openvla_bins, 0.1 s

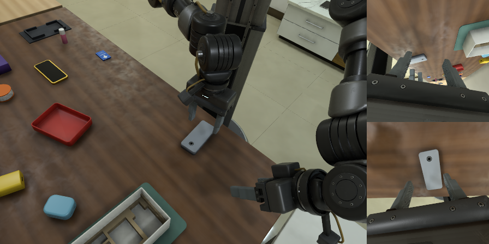R 55 0 660, -9 67 73, -82 -46 33, 64. L 137 133 508, -48 18 86, -86 10 -50, 66. Base. Camera 588, 10 -64 -77

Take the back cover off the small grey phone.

128 127 129 129 129 130 149 128 128 128 128 128 128 153 128 128 128
